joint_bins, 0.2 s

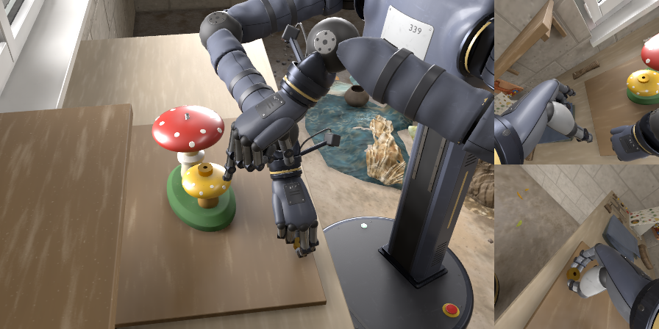R joints 78 12 -100 96 68 -43 16, 439 133 33, -1 0 -100, 25 97 0, 23, tips 16 28 124, 23 66 125, 6 65 125, -9 40 58, -21 40 53. L joints 100 46 -83 112 71 -80 58, 542 140 274, 0 0 -100, -98 18 0, 62, tips 15 7 124, 15 -97 126, 6 -43 74, -10 -40 66, -22 -39 60. Torso joints 622. Base. Camera 859 674 793, -38 -67 -64, -87 50 -1

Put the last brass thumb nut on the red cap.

136 135 133 132 150 125 106 20 128 127 128 128 128 128 128 129 128 127 129 127 128 128 128 128 128 128 128 128 128 128 165 128 128 128 128 128 128 128 128 128 128 128 128 128 128 128 128 128 128 128
